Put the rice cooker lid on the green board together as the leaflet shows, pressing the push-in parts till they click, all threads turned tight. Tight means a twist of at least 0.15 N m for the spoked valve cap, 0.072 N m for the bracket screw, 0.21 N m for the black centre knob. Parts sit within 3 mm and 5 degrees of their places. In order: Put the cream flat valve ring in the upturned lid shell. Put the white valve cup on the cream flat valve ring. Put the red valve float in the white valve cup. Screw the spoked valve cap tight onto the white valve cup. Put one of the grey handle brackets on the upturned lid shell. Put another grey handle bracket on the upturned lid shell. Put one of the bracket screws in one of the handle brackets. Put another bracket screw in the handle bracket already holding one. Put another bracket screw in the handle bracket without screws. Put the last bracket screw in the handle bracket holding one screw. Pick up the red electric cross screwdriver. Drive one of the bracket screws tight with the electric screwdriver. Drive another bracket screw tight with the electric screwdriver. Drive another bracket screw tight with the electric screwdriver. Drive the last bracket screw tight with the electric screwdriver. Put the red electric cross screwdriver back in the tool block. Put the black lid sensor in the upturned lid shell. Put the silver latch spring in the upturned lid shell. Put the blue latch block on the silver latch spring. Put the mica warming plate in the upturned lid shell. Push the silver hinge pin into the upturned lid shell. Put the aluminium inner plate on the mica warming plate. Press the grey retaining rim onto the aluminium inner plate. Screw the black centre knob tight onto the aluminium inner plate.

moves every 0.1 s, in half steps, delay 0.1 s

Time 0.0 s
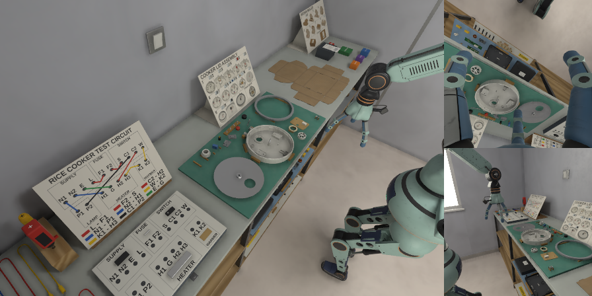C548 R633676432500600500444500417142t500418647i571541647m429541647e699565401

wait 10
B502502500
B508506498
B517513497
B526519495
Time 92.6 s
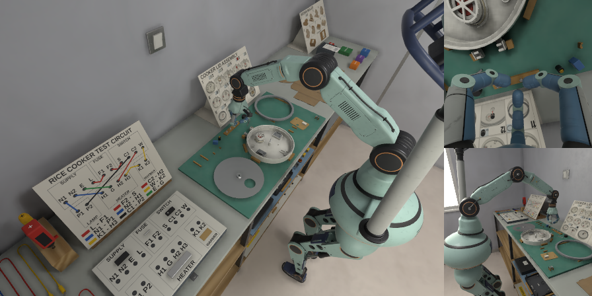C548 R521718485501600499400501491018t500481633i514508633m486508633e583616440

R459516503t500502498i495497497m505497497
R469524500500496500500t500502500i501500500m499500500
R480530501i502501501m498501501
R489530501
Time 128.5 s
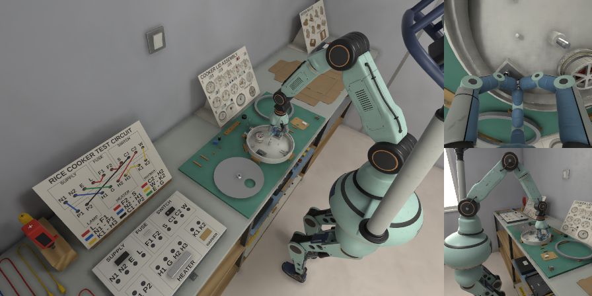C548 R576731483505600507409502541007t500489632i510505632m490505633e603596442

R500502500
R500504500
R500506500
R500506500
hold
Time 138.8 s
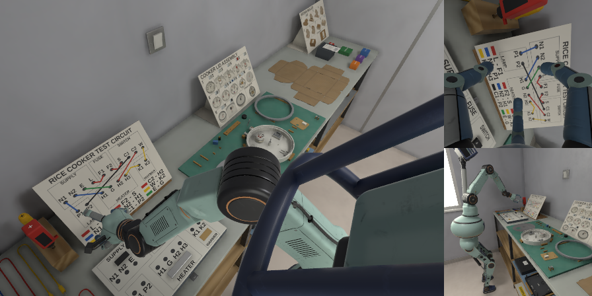C548 R404685331424546545519450584081t500450647i541524647m458524647e511590303

R427484454475534538500
R431494454474532536500
R432504452472528533500
R438514453472524528500
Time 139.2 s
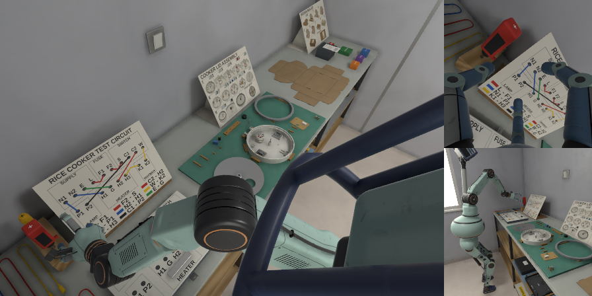C548 R388684321425538554549477584082t500451646i542524647m458525647e501600295

R442522458472520524500
R450524477474516520500
R461522495479514516500
R479514502487508509500
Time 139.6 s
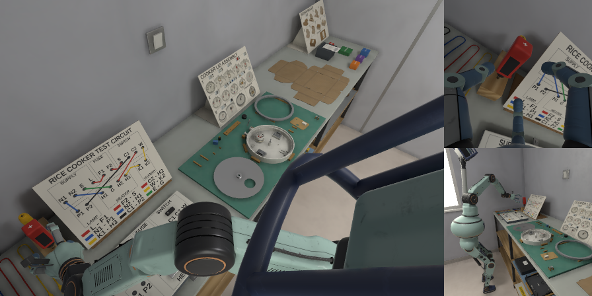C548 R379689317427538557561498579082t500451646i542524647m458525647e493611291

hold
hold
hold
R495504507
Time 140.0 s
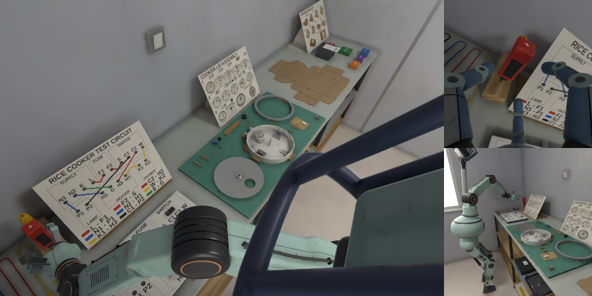C548 R378689317427538557561500579082t500451646i542524647m458525647e493612291

R487508514
R477514521500496500500
R471518526
R471518526500496500500
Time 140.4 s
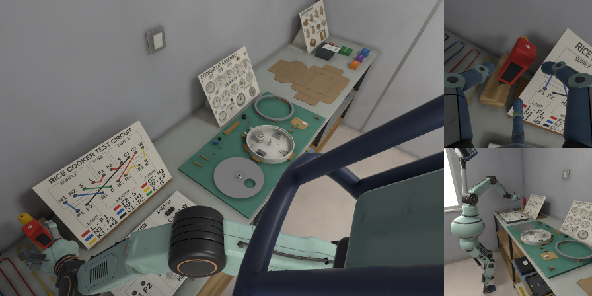C548 R374692321426538556560500580082t500451646i542524647m458525647e490617293

R471514522
R473514521
R474514520
R477510516
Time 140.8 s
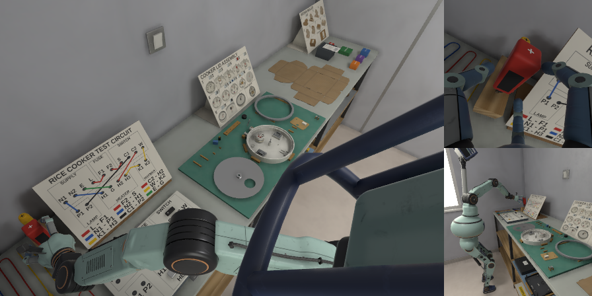C548 R367695326426538555559500580082t500451646i542524647m458525647e487624295

R484508513
hold
R498502501
hold
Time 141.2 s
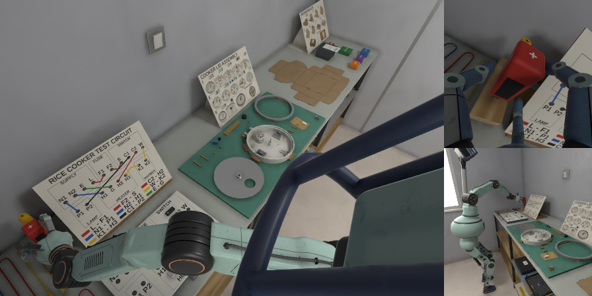C548 R365697327425538555559500581082t500451646i542524647m458525647e486627296

hold
Rt500506500i495497500m505497500
Rt500512500i490494500m510494500
Rt500512500i490494500m510494500
Rt500512500i489494500m510494500
Rt500501500i498499500m502499500
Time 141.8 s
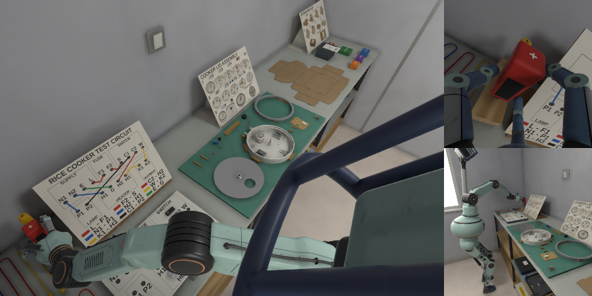C548 R365697327425538555559500581061t500462647i534519647m466520647e486627296

Rt500512497i484491495m515491495
Rt500524491i471482486m529483486
Rt500533485i463477477m537478477
Ri471479481m529480482
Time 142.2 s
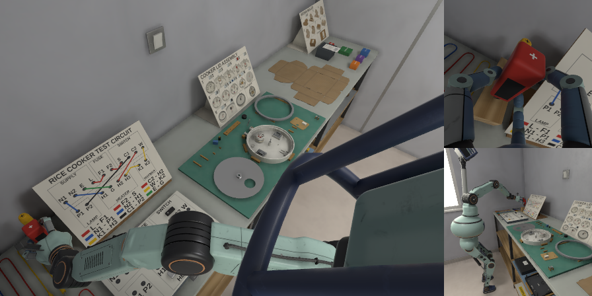C548 R365697327425538555559500581044t500464646i522517644m479516644e486627296

Rt500537482i477477484m522479485
Rt500534486i489477491m511478491
Rt500532487i493477493m508478493
Rt500530488i496478494m504479494
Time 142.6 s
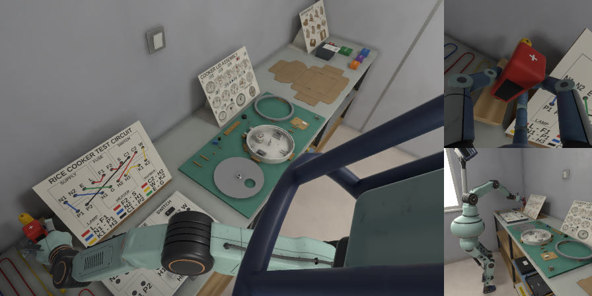C548 R365697327425538555559500581035t500465646i512517642m488516642e486627296

R498498501t500527490i501479496m499480496
R498488501t500525491i504481497m495482497
R500472500t500524492i506482498m493483499
R502452499t500523492i507483499m492484499
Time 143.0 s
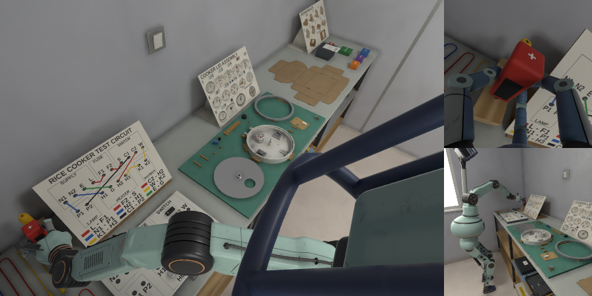C548 R365694327426538555559500581036t500463647i514515643m486515642e487626296

R502438499i507483499
R500430500
R504432498
R512440494
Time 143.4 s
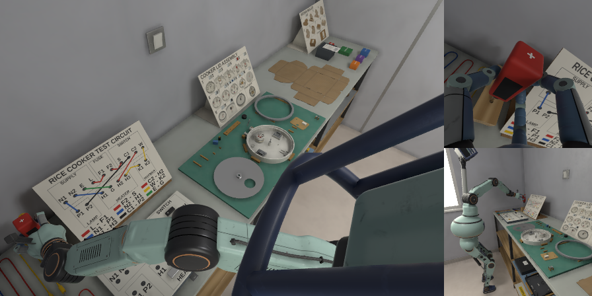C548 R365682327425538555559500581036t500462647i514514643m486514643e490617296

R528450488500502500500
R556472478500504500500t500526491m494484498
R584488470499506498500
R598496472499508498500
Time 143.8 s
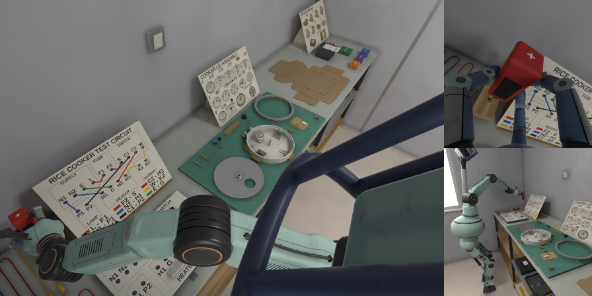C548 R374674324426538556560500580036t500462647i514514643m485513643e498604294

R599500483499510498500
R599502505499510498500
R599500525499512498500
R593500544499512498500
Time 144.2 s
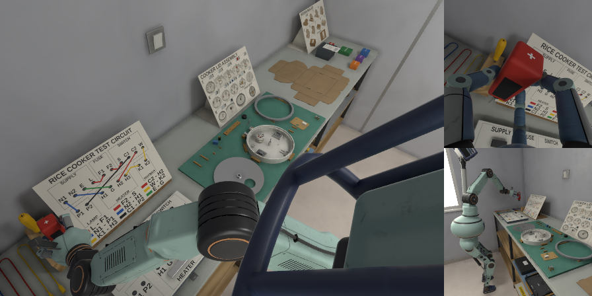C548 R396673322430539560565500576036t500462647i514514643m485513643e508592294

R586500557499512498500
R583500565499514498500
R582500568499514498500
R582500568499512498500
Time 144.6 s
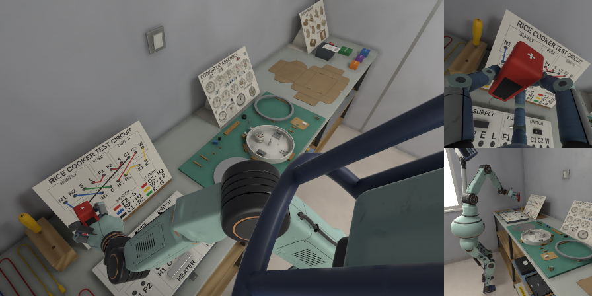C548 R418673337437540566572500569036t500462647i514514643m485513643e517584299

R581500569500512500500
R580500567500512500500
R580500567500514500500
R580498567502514499500
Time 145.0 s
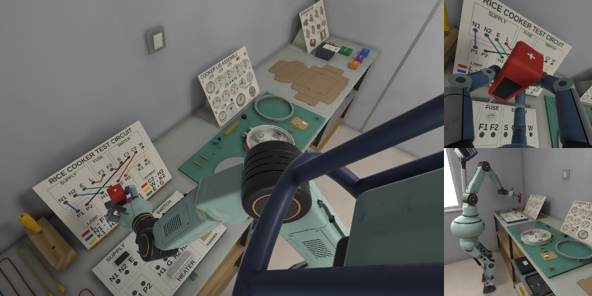C548 R433673350442540570577500564036t500462647i514514643m485513643e525579304

R580498567502512499500
R581498566500512500500
R580498567500512500500
R580500567500512500500
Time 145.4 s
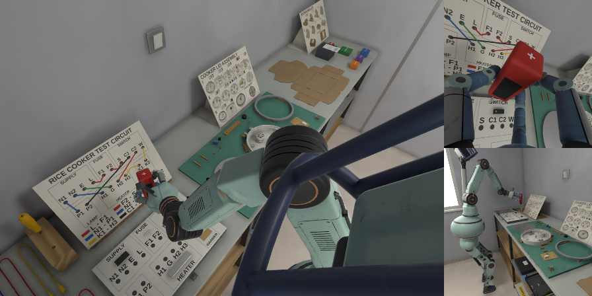C548 R451673365448540576582500557036t500462647i514514643m485513643e533576309

R579500565500514500500
R579498565500514500500
R579498565499512498500
R580498567500512500500
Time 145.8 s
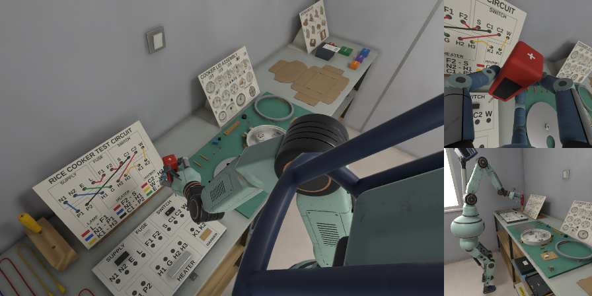C548 R471673382456541580588499548036t500462647i514514643m485513643e539573312

R579498565500514500500
R580498567500514500500
R580498567502514499500
R579498565502512499500
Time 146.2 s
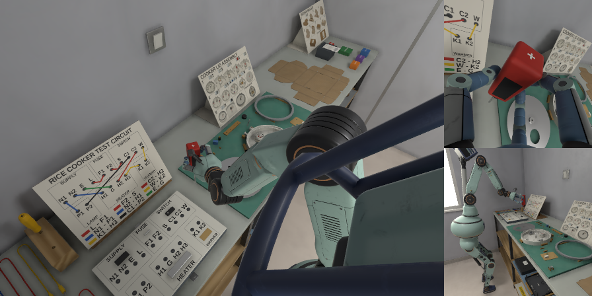C548 R486673395463541583591500541036t500462647i514514643m485513643e545572316

R579500565500512500500
R581500566501512502500
R581498564503512501500
R581498564502512499500
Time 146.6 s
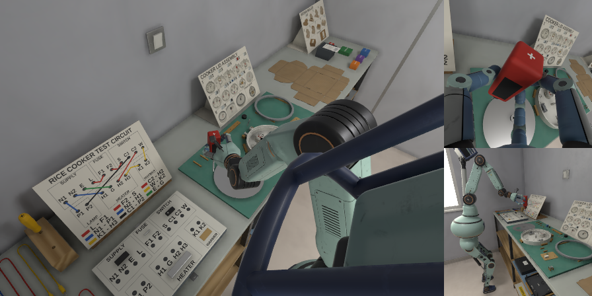C548 R504673410470540587594500533036t500462647i514514643m485513643e549573322

R581500564500512500500
R581500564500512500500
R581500564500510500500
R580500564500510500500
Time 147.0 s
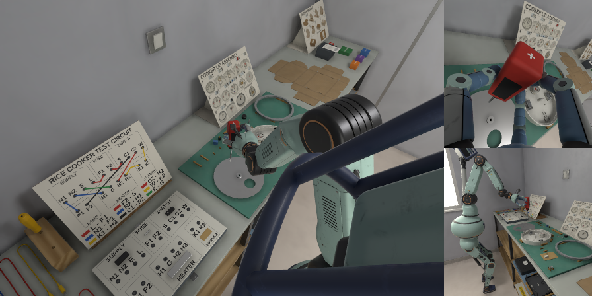C548 R522674425477540589597500525036t500462647i514514643m485513643e553574328

R582500563502512499500
R582500563502512499500
R580500562500510500500
R577500562500510500500
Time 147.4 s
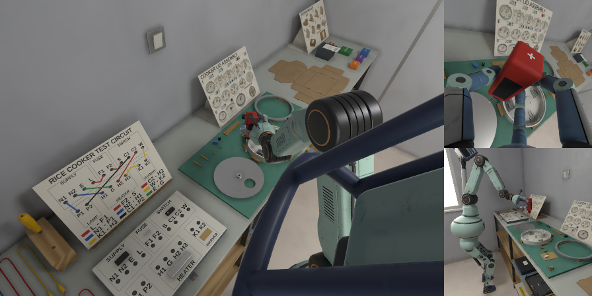C548 R542674441485540590599499517036t500462647i514514643m485513643e558577336

R571502555502510499500
R555512541
R536524526501504502500
R518534513
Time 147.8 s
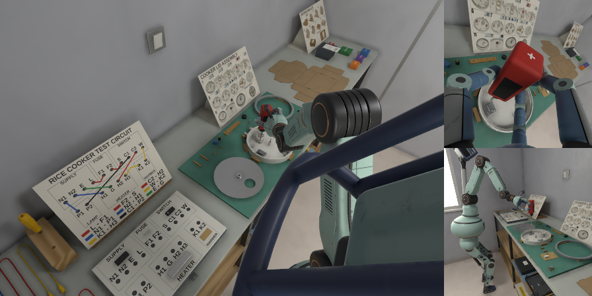C548 R554676450489540591599499513036t500462647i514514643m485513643e562581344

R505538504500502500500
R501534502
R500528500
R499514498
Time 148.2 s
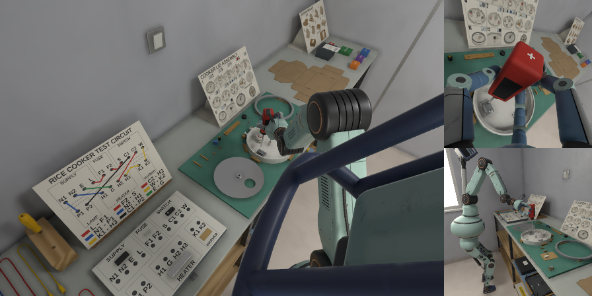C548 R555684452490540591599499511036t500462647i514514643m485513643e561585350

R499504498
hold
hold
R506498495502500499500
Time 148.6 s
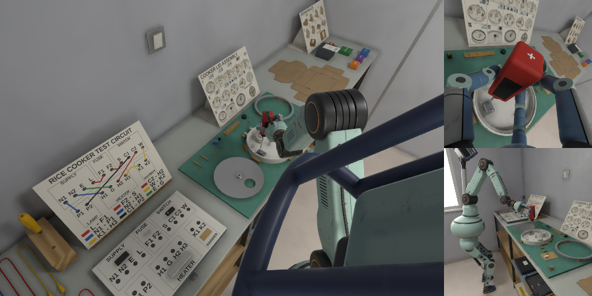C548 R555686452490540591599499511036t500462647i514514643m485513643e561586350

R515500490
R522500486503500501500
R525500483503500501500
R525502483502500499500
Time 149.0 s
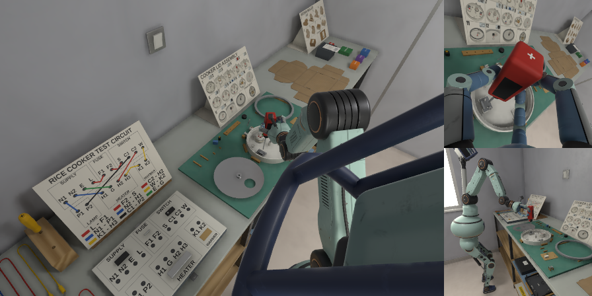C548 R560686448490538592599499511036t500462647i514514643m485513643e563585350

R521504484502500499500
R513510491502500499500
R507516496
R502516499
